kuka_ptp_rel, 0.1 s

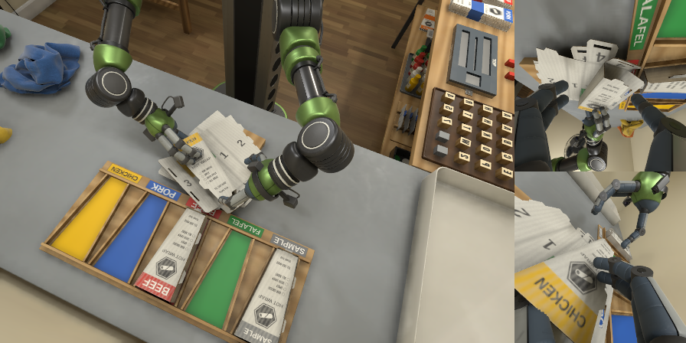R joints -33 34 37 46 -73 -48, 523 283 84, 7 96 -27, 58 18 79, 37, tips 0 -54 145, 12 -1 140, -12 2 140. L joints 41 15 83 48 -82 154, 516 410 105, 2 -56 -83, 100 3 0, 90, tips 0 54 145, 12 -53 147, -12 -54 147. Torso joints 692. Base. Camera 722 564 676, -40 -21 -89, -59 80 7

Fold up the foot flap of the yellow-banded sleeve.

R: PTP_REL {A1 0.00, A2 0.10, A3 -0.21, A4 0.02, A5 0.06, A6 -0.07}
R: GRIP(38.7)
L: PTP_REL {A1 -0.59, A2 3.00, A3 -4.67, A4 -0.32, A5 -1.93, A6 -2.32}
